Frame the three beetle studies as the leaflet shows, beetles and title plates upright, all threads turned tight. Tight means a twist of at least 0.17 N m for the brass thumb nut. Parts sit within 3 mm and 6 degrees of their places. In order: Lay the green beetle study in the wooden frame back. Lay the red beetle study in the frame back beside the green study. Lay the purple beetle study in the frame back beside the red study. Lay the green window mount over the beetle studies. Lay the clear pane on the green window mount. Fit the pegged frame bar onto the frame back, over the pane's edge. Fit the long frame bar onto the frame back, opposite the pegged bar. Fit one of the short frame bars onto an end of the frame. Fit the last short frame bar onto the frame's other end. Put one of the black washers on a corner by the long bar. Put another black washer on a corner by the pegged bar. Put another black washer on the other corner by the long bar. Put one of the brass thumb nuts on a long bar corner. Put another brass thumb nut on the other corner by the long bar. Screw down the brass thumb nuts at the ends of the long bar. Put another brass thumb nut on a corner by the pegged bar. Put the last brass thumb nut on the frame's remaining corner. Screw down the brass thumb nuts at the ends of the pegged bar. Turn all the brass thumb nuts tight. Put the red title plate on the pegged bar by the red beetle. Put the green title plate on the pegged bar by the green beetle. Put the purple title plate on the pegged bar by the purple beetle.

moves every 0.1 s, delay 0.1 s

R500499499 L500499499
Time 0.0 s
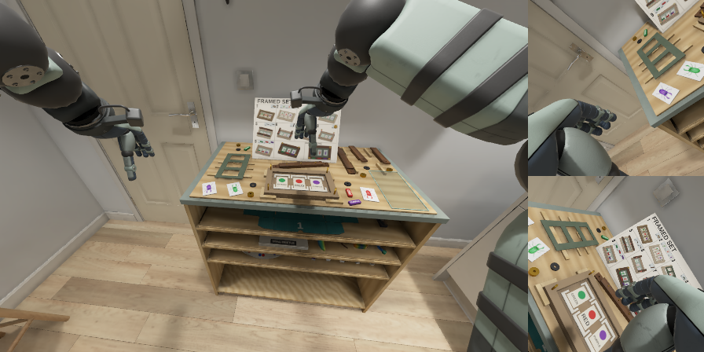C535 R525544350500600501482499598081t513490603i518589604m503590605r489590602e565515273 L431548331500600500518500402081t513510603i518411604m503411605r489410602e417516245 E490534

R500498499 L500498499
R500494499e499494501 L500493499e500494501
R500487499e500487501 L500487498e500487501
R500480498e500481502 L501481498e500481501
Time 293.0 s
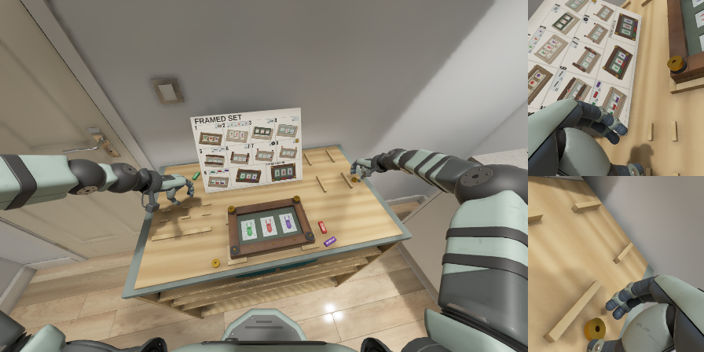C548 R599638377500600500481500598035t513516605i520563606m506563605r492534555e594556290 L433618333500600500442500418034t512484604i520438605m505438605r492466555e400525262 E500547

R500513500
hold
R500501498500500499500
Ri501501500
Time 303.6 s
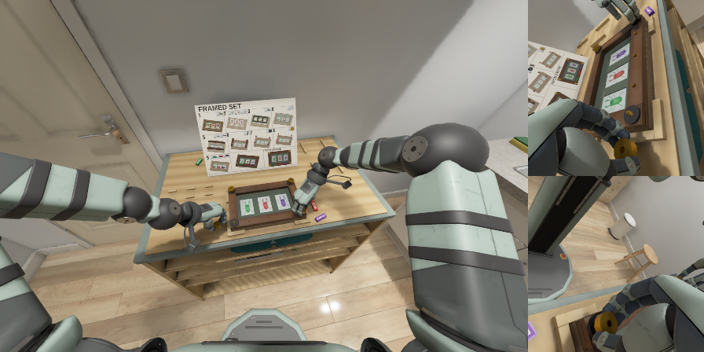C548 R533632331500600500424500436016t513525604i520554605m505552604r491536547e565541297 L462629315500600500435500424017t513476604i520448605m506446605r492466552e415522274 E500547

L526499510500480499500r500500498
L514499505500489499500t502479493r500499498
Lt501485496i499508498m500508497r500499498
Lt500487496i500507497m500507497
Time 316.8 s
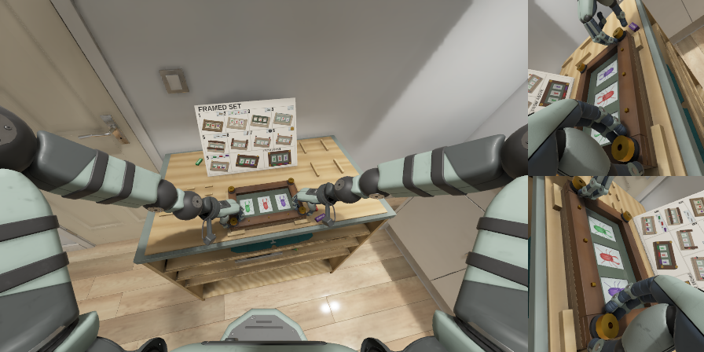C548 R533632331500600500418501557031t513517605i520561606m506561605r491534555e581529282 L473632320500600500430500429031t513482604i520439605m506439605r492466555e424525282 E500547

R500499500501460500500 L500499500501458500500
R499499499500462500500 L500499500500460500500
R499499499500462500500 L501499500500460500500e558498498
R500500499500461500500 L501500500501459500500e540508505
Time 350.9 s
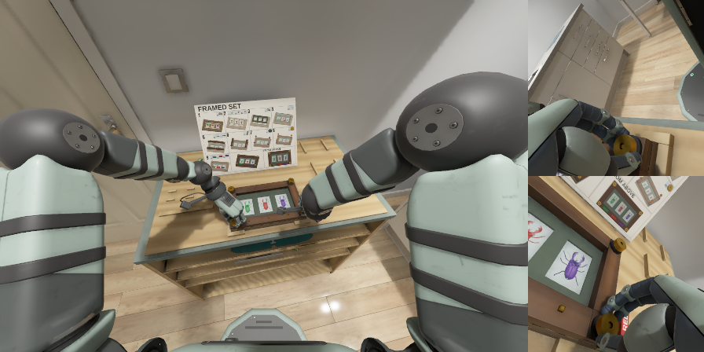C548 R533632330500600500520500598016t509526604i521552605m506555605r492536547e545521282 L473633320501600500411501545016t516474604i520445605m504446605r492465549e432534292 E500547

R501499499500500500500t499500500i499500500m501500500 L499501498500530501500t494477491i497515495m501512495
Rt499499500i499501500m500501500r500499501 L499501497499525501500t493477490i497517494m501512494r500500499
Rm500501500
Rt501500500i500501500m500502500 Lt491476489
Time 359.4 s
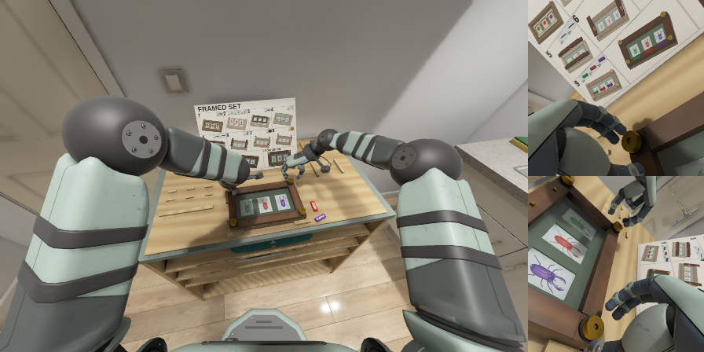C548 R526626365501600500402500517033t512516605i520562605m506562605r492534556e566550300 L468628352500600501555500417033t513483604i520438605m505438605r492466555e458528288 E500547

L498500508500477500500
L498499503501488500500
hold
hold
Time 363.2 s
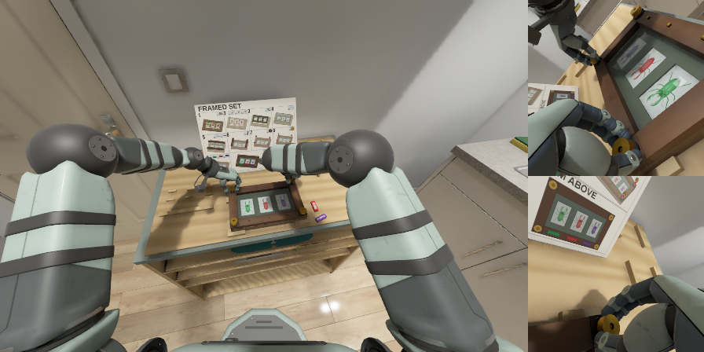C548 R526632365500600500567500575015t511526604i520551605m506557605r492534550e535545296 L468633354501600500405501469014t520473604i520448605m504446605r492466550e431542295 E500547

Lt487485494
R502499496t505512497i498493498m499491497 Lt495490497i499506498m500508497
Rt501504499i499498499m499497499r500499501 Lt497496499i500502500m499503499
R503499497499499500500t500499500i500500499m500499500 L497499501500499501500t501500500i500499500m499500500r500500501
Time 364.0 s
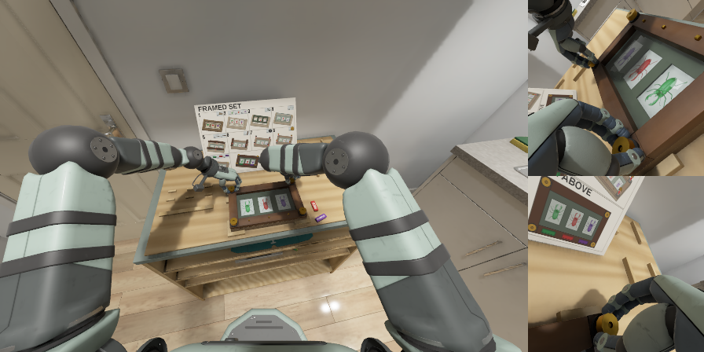C548 R526632365500600500568500574019t511525604i521554605m507558606r492534549e534545296 L467633355501600500405501470017t521474604i520446605m504443605r492465549e430542296 E500547

R502500498499491500500t500493500i500507500m500506500r500500502 L499500500500491501500t497507500i500494500m501495500r500501502
R501500499500482500500i499507500m499504500r500500504 L500499500500483501500t495506501i499493500m501494500r500501504
R501500499500467501500t501495501i499506500m499501500r500500505 L501499498499475501500t494505501m501497500r500501505
R501499498500453501500i500502500m499498500r500500504 L501499498500470500500t495502500i499498500
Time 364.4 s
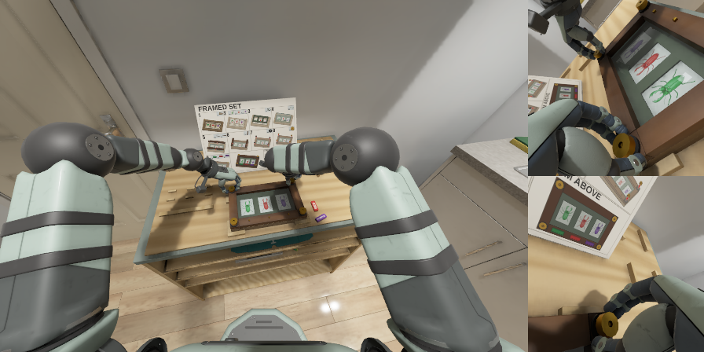C548 R526632365501600500556500583030t511520604i520560605m507563606r492534551e538542296 L467633355501600500410501457028t519480604i520440605m505439605r492466551e431539295 E500547

R502499498500447501500i500499500r500500503 L501499498500467500500i500501500m500501500r500500503
R501499499500445501500t501500500 L501499498500466501500t498501500e509489495
R501499499500445501500i500499500 L501500499500467501500
R500499499500445501500 L501500499501467500500
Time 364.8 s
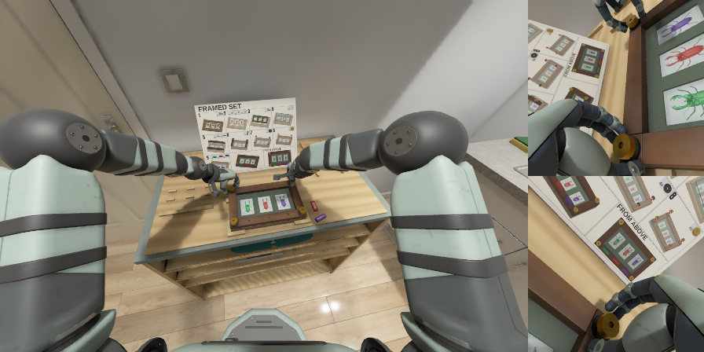C548 R526632365501600500488501599032t512517605i520561605m506561605r492534555e555536295 L466633355501600500439500421031t514482604i520438605m505439605r492466555e433533292 E500547

R500500500500445501500 L501500499501467500500t499500500
R501499500500448501500 L501499499500469500500
R502499499500466501500 L500499499500480500500
L500499499
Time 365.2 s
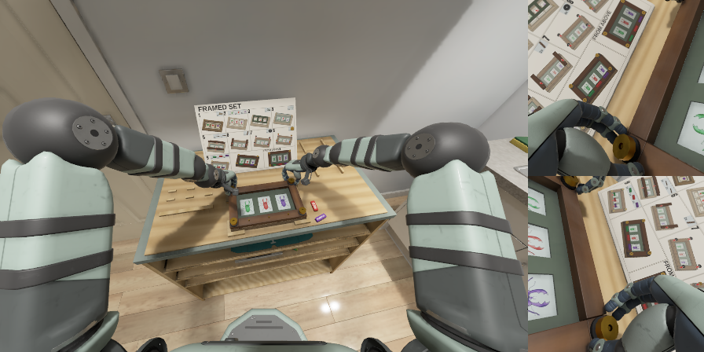C548 R526632365500600500422500562031t512517605i520561605m506561605r492534555e565542297 L467633355501600501481501402032t513483605i520439605m505439605r492466555e441530291 E500547

R499499498
L499499498500500500500
hold
hold
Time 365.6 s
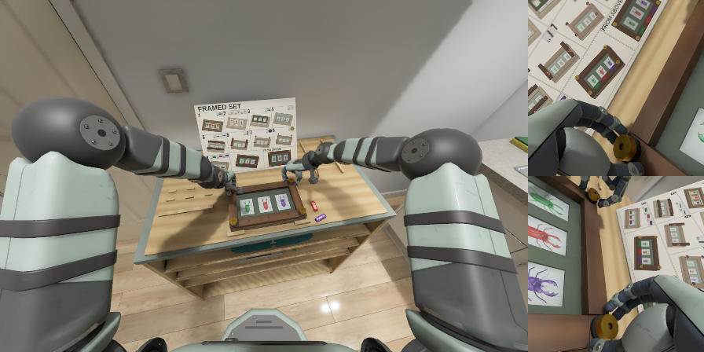C548 R526632365500600500415500553031t512517605i520561605m506561605r492534555e566544297 L467633355501600501488501401032t513483605i520439605m505439605r492466555e443530290 E500547

hold
R500500500
L500500499
hold
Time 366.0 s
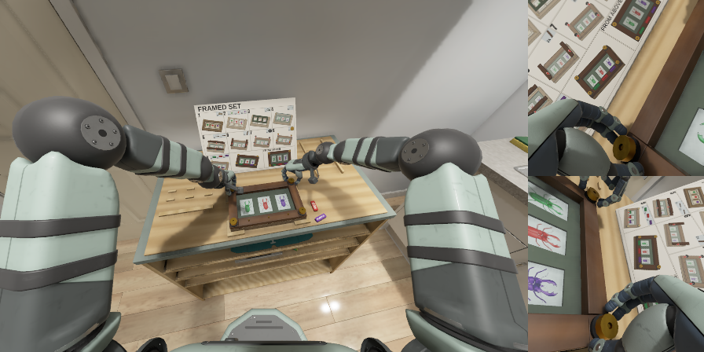C548 R526632365500600500415500553031t512517605i520561605m506561605r492534555e566544297 L467633355500600501488501401032t513483605i520439605m505439605r492466555e443530290 E500547

R500499499
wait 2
Rt500504500i500496500m500496500 Lt500496500i500503500m500503500
R500499499500501500500t500505500i500495500m500494500 L501499499500501500500t500495500i500507500m500507500
R500499499500503500500t500505500i500495500 L501499499500503500500t500495500i500505500m500505500
R500499499500505500500t500505500i500494500m500494500 L500499500500505500500t500495500i500505500m500505500
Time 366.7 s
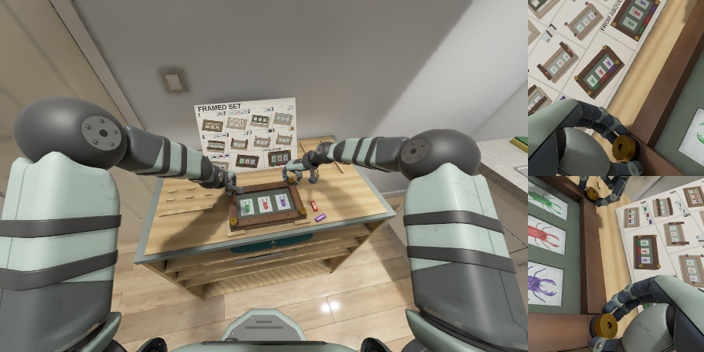C548 R526632365500600500416500554026t512520605i520558606m506558606r492534555e566545297 L467633355500600500487500401027t513480605i520441605m505441605r492466555e443530290 E500547

R500499499500509500500t500505500i500495500m500495500 L499500499500509500500t500495500i500505500
R500499499500514499500t501506498i500497499m500496498e501495497 L499500499500514500500t500493498i500503499m500503499
R500500498500526499500t503521492i498490496m499490495r500500498 L499500499500526500500t502478492i498510497m500510496r500500498
R500500498500534500500t505533484i497484493m499484491 L500500499500534500500t504466483i497517493m499516492
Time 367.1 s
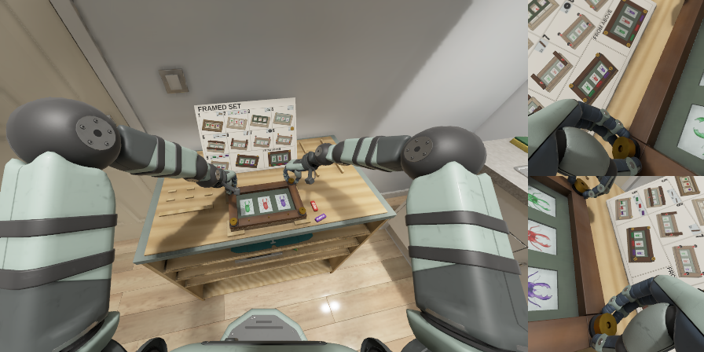C548 R526632365500600500421500562020t512522605i520554606m506555606r492534555e566542296 L467633355500600500477501403020t513478605i520445606m505445605r492466555e440530291 E500547

R500499499501525500500m499483492r500500497 L499499499500525499500t503464481i497519492m499517491r500500497
Rt508534482i497483493m499481490 L500499499500511499500t501464480i497521491m500519490
Rr500500498 Lt500465481i497522491r500500498
Rt511532484i498485494m497482491r500500498 Lt499466482i498522491r500500498
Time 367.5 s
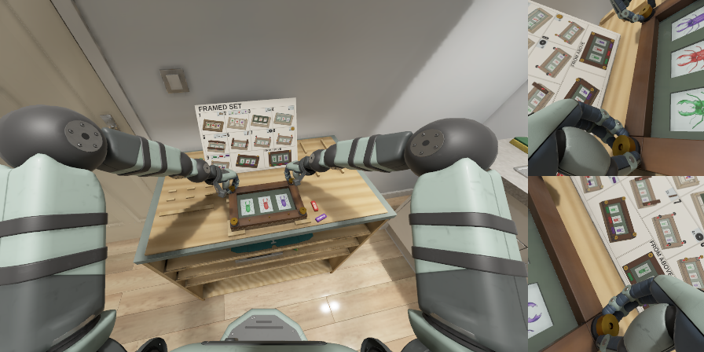C548 R527632365500600500449500586016t508525603i520553605m507555605r492534553e565539295 L467633355501600500444501417016t517474604i519445605m504446605r492466553e435533291 E500547

Rt510526489i498488496m496485493r500500498 L503499497t496467483i500521492m497517492r500500498
Rt509521492i499491497m497488495r500500498 Lt495469485i500518493m497516493r500500498
R500499499500500500500t509521492i498490497m501492497r500500498 Lt494472487i497515495m498514494r500500498
R499499498500510500500t508522491i498489496m500491496r500501498 L501500499500509500500t495477491i498513496m501511495r500500498
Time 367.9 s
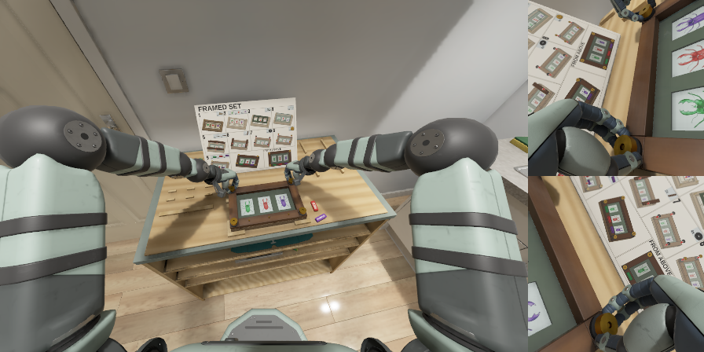C548 R527632365500600500448500586015t510525604i520554605m504552604r492534550e564539295 L467633355501600500444501417016t516474604i520446605m504446605r492466550e434532291 E500547

R499499498499527499500t508521492m500491496r500501498 L501500499500526500500t496480492i499512496m501510495r500499498
R499499499500529499500 L501500498499530500500t495481493i498511497m501509496
R499499499500517500500 L501500498499518500500t494482494i498510497
Rt511523491m499489496r500501499 Lt492481492i498511496r500499499
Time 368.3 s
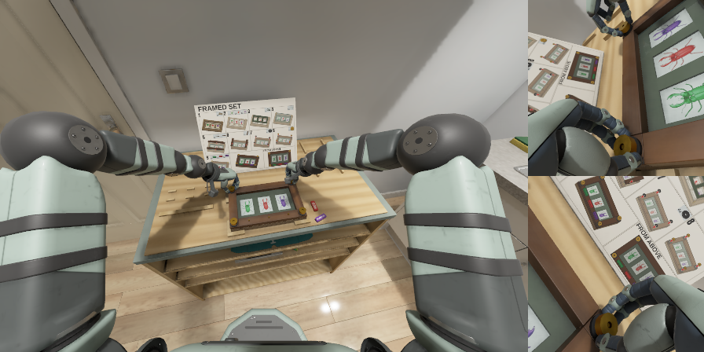C548 R527632365501600500473500596015t508525603i520553605m505553604r492535548e560537294 L467633355500600501425501434016t517475604i521446605m504447605r492465548e432535293 E500547

Rt512524490m499489495 L503500497500502500500t491479491i497513495m501510496
Rt513524490i498489496 Lt491478491
Lt492474489i497515495m501511495
Lt493471486i498517494m501512494
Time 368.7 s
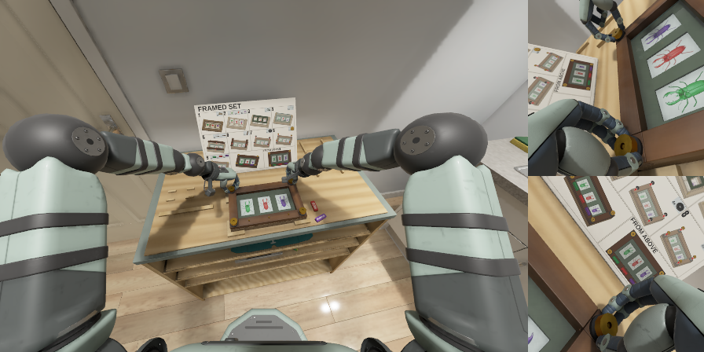C548 R526632365500600500477500597015t508525603i520553605m505553604r492536547e558537294 L467633355500600501422501438017t517475604i520446605m504447605r492464547e431536293 E500547

R500498498500503500500t514525490r500501500 Lt497478492i498513496m500510496
R499499498500518500500 L502500497499500500500t497492498i499504499m500503499
R499499498500531500500 Lt500501500i499499500m500499500
R499498498501525499500 Li500499500
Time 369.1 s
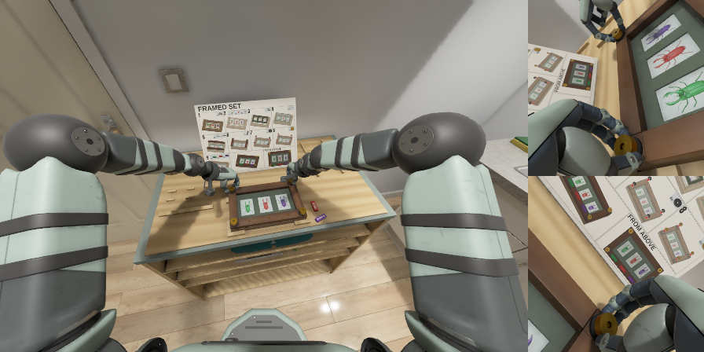C548 R527632365500600499487501599015t509525603i520553605m505553604r492536547e556536294 L467633355500600501422501438016t518475604i520446605m503448605r492464547e431536293 E500547

Lt500501500i500499500m501498500
R499499499500503500500t515524490i497488496 Lt499501500i500499500
L502500497500500500500t499503500i500497500m500496500
Lt498507500i500494500m500492500r500501502
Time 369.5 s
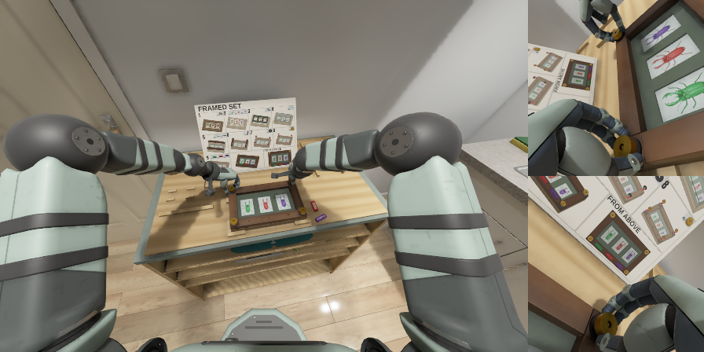C548 R527632365501600500508500600015t508526603i520553605m505553604r492537547e551537295 L467633355501600500422500438020t518477604i520444605m504446605r492464547e432536293 E500547

L500499499t496507500m501491500r500501504
Lt496504500i500495500m501495501r500502506
Li500496500r500501505
Rt515524490 Li500499500r500501504
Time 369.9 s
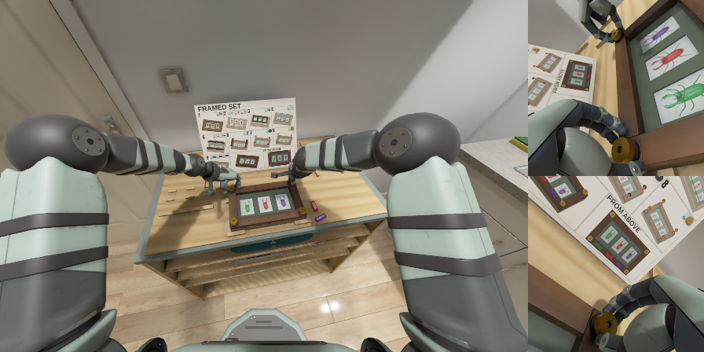C548 R527632365500600500509500600015t509525604i520553605m505553604r492537547e551537295 L467633355500600500422500438034t514484604i520438605m505437605r492466551e431536293 E500547

L499499500t499500500r500500503
Li500501500
L499499499i500501500
hold
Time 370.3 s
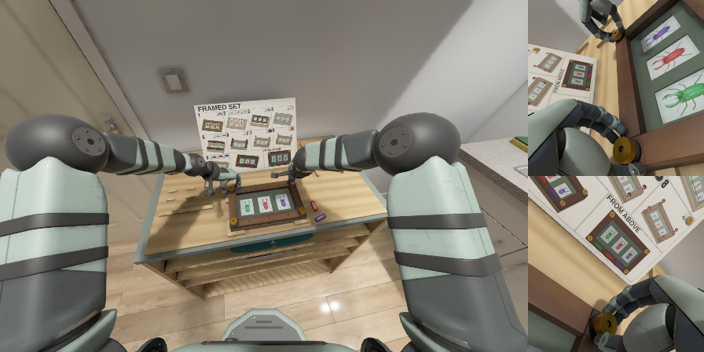C548 R527632365501600500509500600015t510525604i520554605m505553604r492537547e551537295 L467633355500600500422500438034t513484604i520437605m505438606r492466555e431536293 E500547

hold
R499499499500518500500
R499499499500533500500
R497498498500526500500i498486495m499491496
R496498499501511500500m500494498
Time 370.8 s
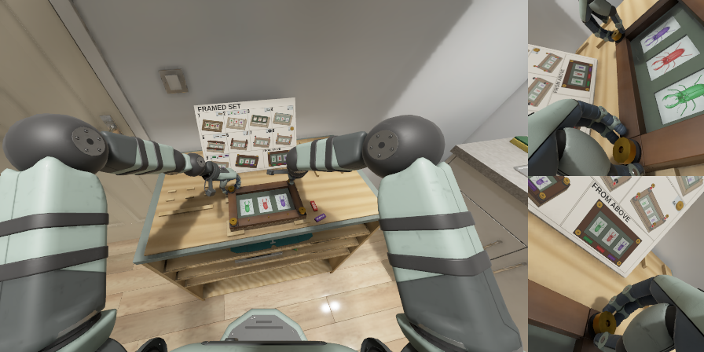C548 R527632365500600499530500595015t511525604i520554605m505551604r492537547e545539296 L467633355500600500422500438034t513484604i520438605m505438606r492466555e431536293 E500547

R498499499t514522490
Rt514521491m500495498
R498499499500504500500t513519492i497487495m500495498
R498499500499518500500t513518493m500496498
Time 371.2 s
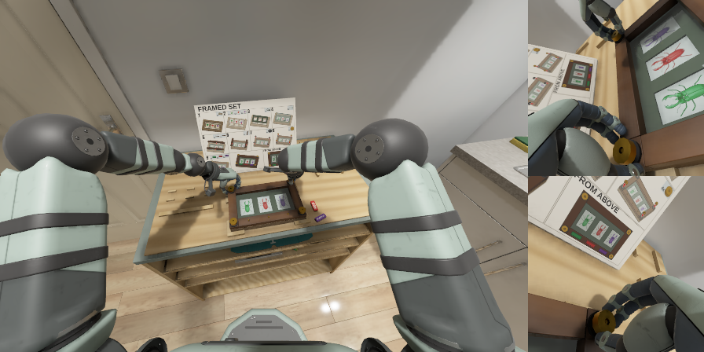C548 R527632365500600500539500592014t511527603i521555605m505551604r492537547e543539296 L467633355500600500422500438034t513484604i520438605m505438606r492466555e431536293 E500547

R498499500500531500500
R496498500500525500500i496485495m500498499
R495498501501511501500t513520492i497485495m500499500
Rt514521491i497484494m500497499
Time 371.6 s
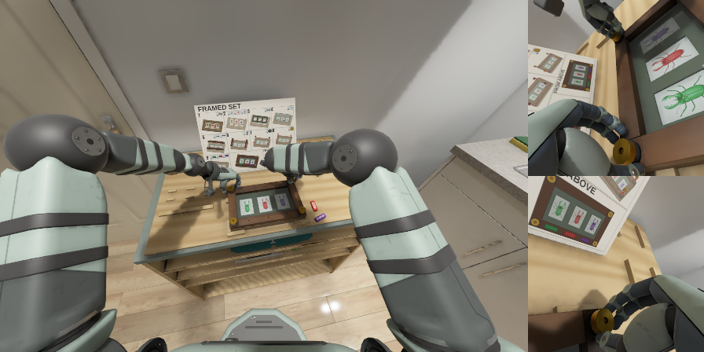C548 R527632365501600500562500578012t510527603i520554605m505548603r492537547e536545297 L467633355500600500422500438034t513484604i520438605m505438606r492466555e431536293 E500547

Rt515521491
R496498501500500500500t511516494i499488496m500498499
Rt504505499i500496499m500499500
R495498502500499500500t500499500i501500500m500501500
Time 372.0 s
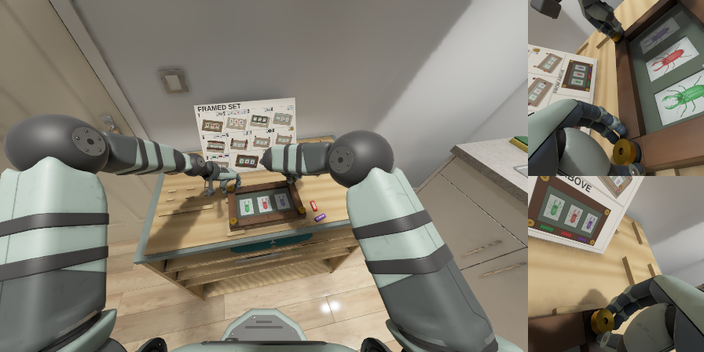C548 R527632365500600499566500575011t509528603i518554605m505548603r492537547e535545297 L467633355500600500422500438034t513484604i520438605m505438606r492466555e431536293 E500547

Ri500501500m500501500
Rt502499500i500501500m500502500
Ri500501500
Rt503498500i500503500m500503500
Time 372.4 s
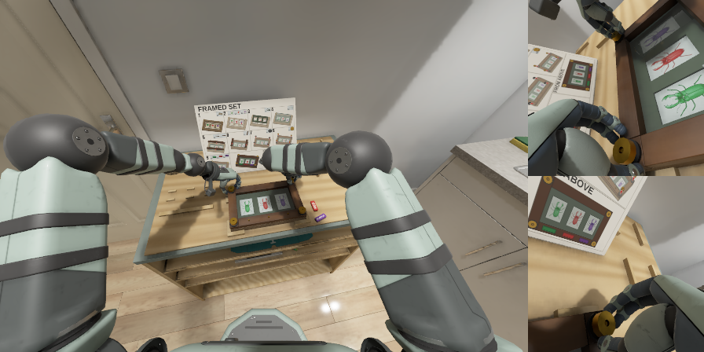C548 R526632365501600499565500576015t506526603i519556605m505550603r492537547e535545297 L467633355500600500422500438034t513484604i520438605m505438606r492466555e431536293 E500547

Rt505492500i500507500m500508500r500499502
Rt506491501i500508500m501511501r500498505
Ri500505500m501511501r500498505
Rt502497501i501501500m501506501r500498506
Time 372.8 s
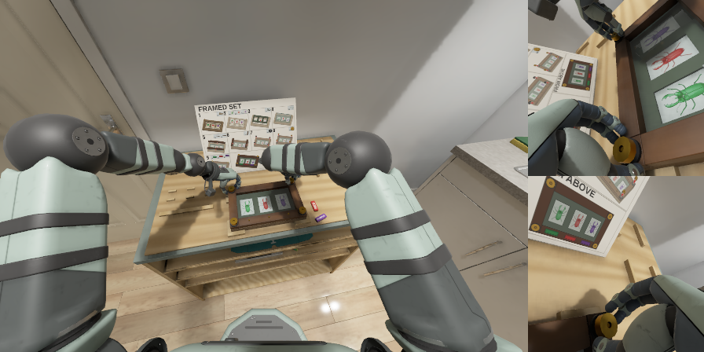C548 R526632366500600499565500576028t511519603i519562605m505558604r492536549e535545297 L467633355501600500422500438034t513484604i520438605m505438606r492466555e432536293 E500547

Ri501498500m500501501 Lt500497500i500503500m500504500
Rm500498500 L500498498500501500500t500494500i500507500m500506500
Rm500498500 L499497498500502500500t500491500i500510500
Rr500500501 L499497498500503501500t500496500i500505500m500506500
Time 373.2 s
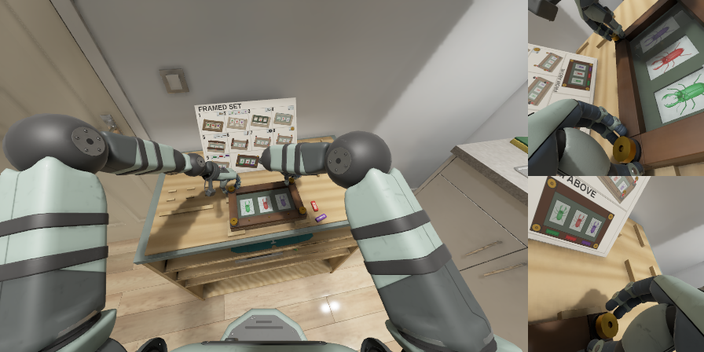C548 R526632366500600499565500576035t513516604i520563605m505564605r492534554e535545297 L467633355501600500422500438031t513483604i520439605m505439606r492466555e432536293 E500547

L499498498500506501500t500496500i500505500m500506500
L500498498500510500500t500501500i500502499m500501499
L500499498500519499500t501487496i499509497m500507496r500500499
L500499498500531500500t503472488i497516494m500513493r500500497
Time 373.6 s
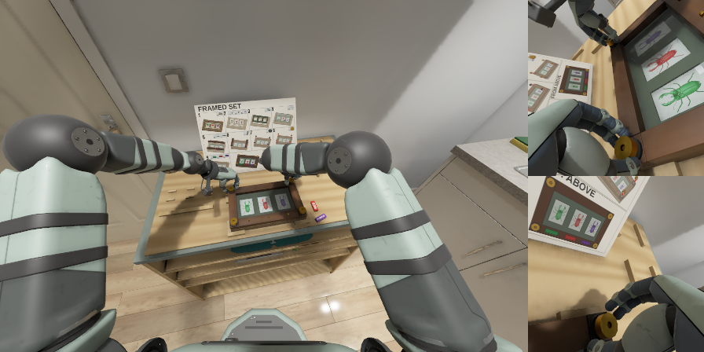C548 R526632366500600499565500576034t513516604i520562605m505562605r492534555e535545297 L466632355500600500418500443020t513477605i520444606m505445606r492466555e431537293 E500547

L499499498500532500500t505463481i497521492m499518491
L500499497500519500500t504465481i497522491
Li496524490m500516492r500500498
L501498498500501500500t500472487i494517493m502514494r500500498
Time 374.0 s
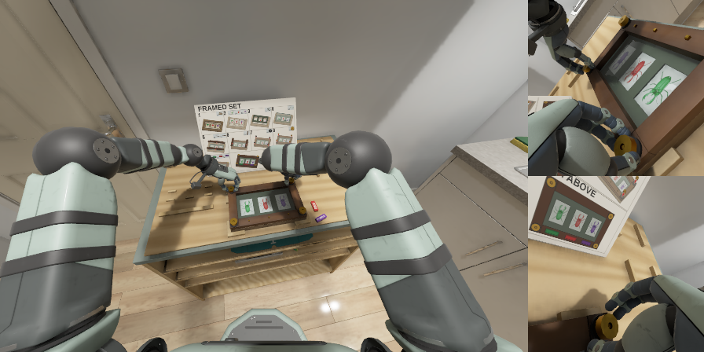C548 R526632365500600499565500576034t513516604i520562605m505562605r492534555e535545296 L466632354500600500402500479013t516472603i523447605m502448604r492466553e430543296 E500547

Lt499480492i492511496m503510496r500500498
Lt499481492i492510496m502510496r500500498
L501499499500508500500t499485495i495510497m502508497r500500498
L501499499500524500500t498491497i496508498m502506498r500500498
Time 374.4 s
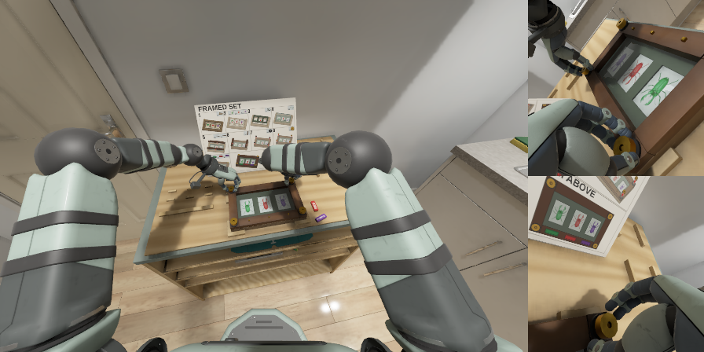C548 R526632365500600499565500576034t513516604i520562605m505562605r492534555e535545297 L466632354500600500402500480014t514473603i522448605m503446605r492466551e430543296 E500547

L501499499500530500500t498490497r500499498
L500499499500519500500t497489496i497510497m502507497
L500499498t496485495i497511496m501510496
Lt496482493i498512495m500511495r499499499
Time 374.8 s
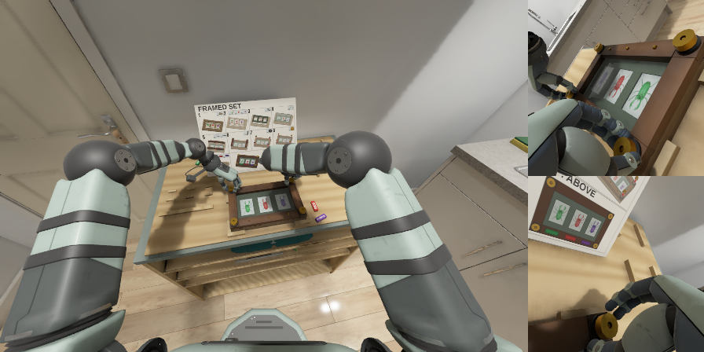C548 R526632365500600499565500576034t513516604i520562605m505562605r492534555e535545296 L466632354500600500401500511016t516474604i520447606m505445605r492465548e431551300 E500547

Lt496479492i498513495m500513495
Lt498488496i499507498m500507497
Lt500499500i500500501m500501500r501501501
L499499500500498500500t500501500i500499500m500499500
Lt500501500i500499500
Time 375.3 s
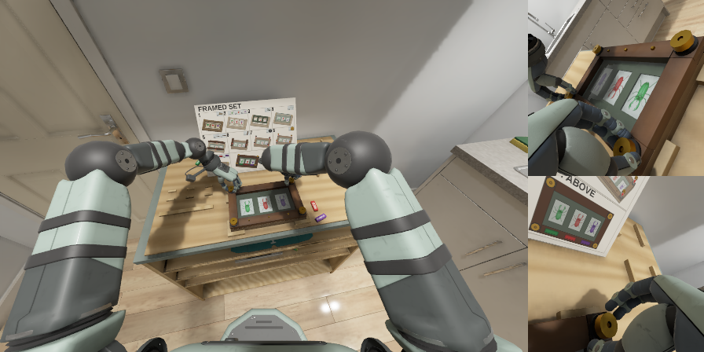C548 R526632366500600499565500576034t513516604i520562605m505562605r492534555e535545297 L466632355500600500401500512016t516474604i521447606m505445605r491465547e431552300 E500547

L500499499500498500500t499501500m500499500
L500499499500497500500t500502500i499499500
L500499499500494500500t500505500i499496500m500496500
L500500498500488500500t498506500i499493499m500494499r500500503
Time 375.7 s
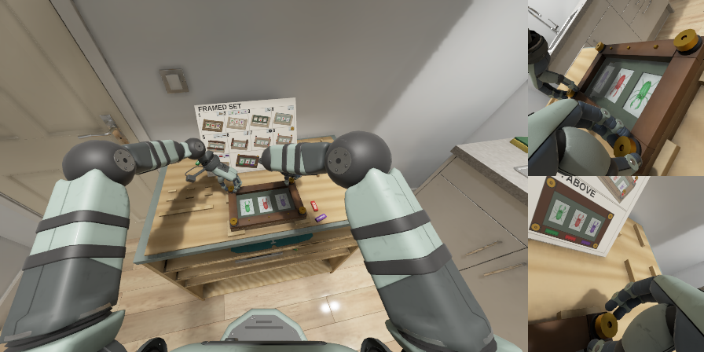C548 R526632366500600499565500576034t513516604i520562605m505562605r492534555e535545297 L466632355501600499400501508021t516476604i521444606m505442606r492466548e431551300 E500547

L501499498501478501500i499493499m501495499r500501505
L501499498500465501500t497503500i499496499m501499499
L502498498500456501500t498502500i500499500m500501500r499500504
L501499498500453501500i500501500
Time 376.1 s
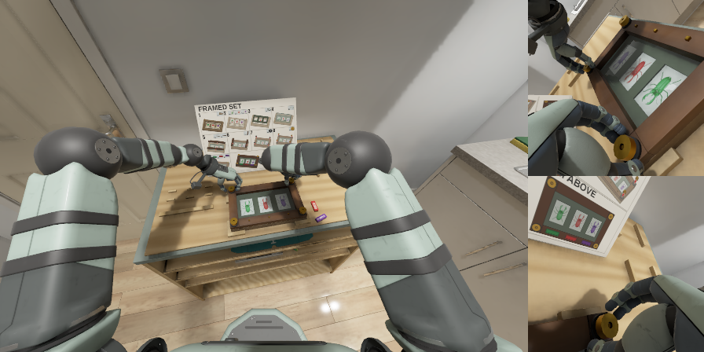C548 R526632365500600499565500576034t513516604i520562605m505562605r492534555e535545296 L466632355500600500403500477031t514481604i520437605m505437605r492467552e431543296 E500547

L501499499501453501500r500500502e506478488
L501499499501453500500i500501500
L501499499501453500500r500500501
L501499500501453501500
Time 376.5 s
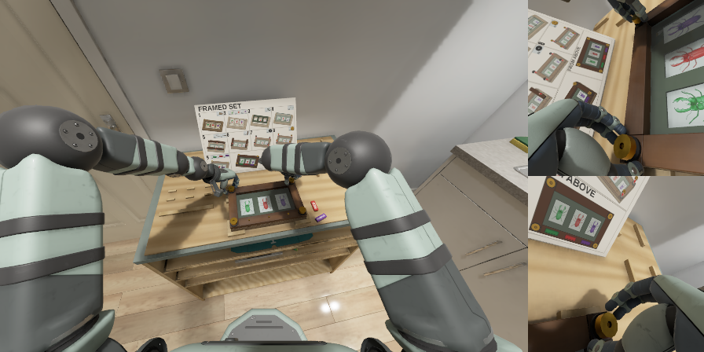C548 R526632366500600499565500576034t513516604i520562605m505562605r492534555e535545297 L466632354501600499446500416031t513482604i520438605m505438605r492466555e433532291 E500547

L502499500501461501500
L502499500501479500500
L500499499500493500500
hold
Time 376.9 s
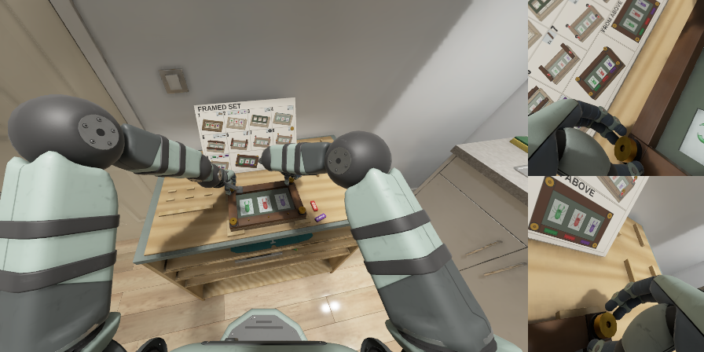C548 R526632366500600499565500576034t513516604i520562605m505562605r492534555e535545297 L466632355500600500488501401031t513482604i520439605m505439605r492466556e443529290 E500547

hold
L501499499500501500500t500498500i500502500m500503500
L501499499500502500500t500495500i500506500m500506500
L501500499500503500500t500491500i500509500m500507500
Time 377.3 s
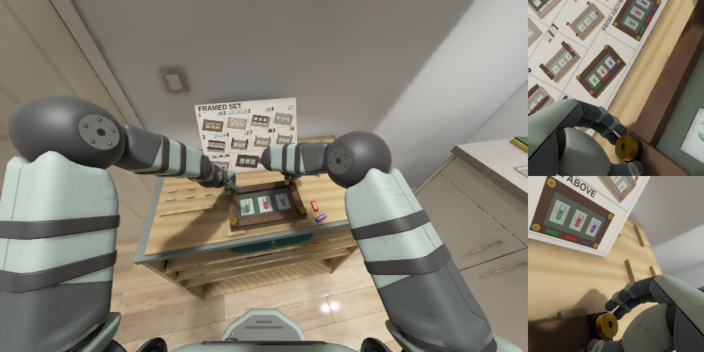C548 R526632366500600499565500576034t513516604i520562605m505562605r492534555e535545297 L467632355500600500487500401030t513481604i520439605m505440605r492466556e444529290 E500547

L500500499500505500500t499497500i500504500
L500499499500509500500t499497500i500499500m500505500
L500499499500514500500t500494499i500504499m500503499
L500500498500526500500t502478492i499512496m500509495r500500498
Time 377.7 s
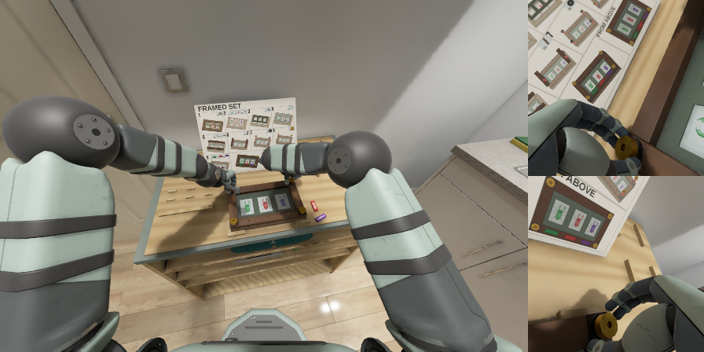C548 R526632366500600499565500576034t513516604i520562605m505562605r492534555e535545297 L467632355500600500477500403021t513477604i520443605m505445606r492466556e442529290 E500547

L500500498500534500500t503473488i498515495m500512493
L500499498500525499500t503475489m500512494r500500497
L501498498500511499500t501474488i497518494m500513495
Lt500471486i498521493m499514494r500500498
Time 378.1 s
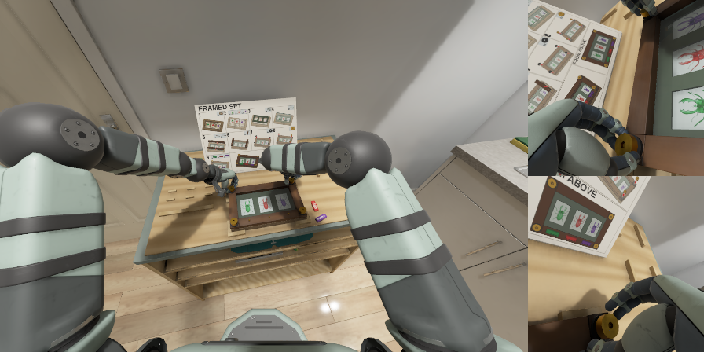C548 R526632365500600499565500576034t513516604i520562605m505562605r492534555e536545296 L467632355501600500445500417015t516473603i520443605m505447604r492466553e435531290 E500547

Lt500468483i498523491m499515493r500500498
L502499498500503501500r500500498
L502499498500517500500t500469484i496521492m501513494r500500498
L501498499500530500500t499474488i493515495m502512495r500500498
